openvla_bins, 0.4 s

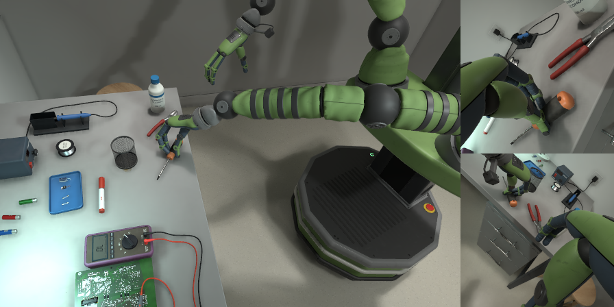R -4 -267 1148, -8 64 76, -85 35 -38, 118, tips 15 -26 142, 23 108 144, 6 109 144. L -176 -8 1054, -33 77 55, 92 40 -1, 17, tips 14 -26 147, 23 -59 144, 6 -56 144. Camera 835, 8 -64 -76

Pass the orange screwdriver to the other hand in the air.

105 122 89 89 137 133 181 128 139 129 128 115 128 128 115 128 133 98 97 159 127 127 5 129 125 127 128 131 127 128 129 127
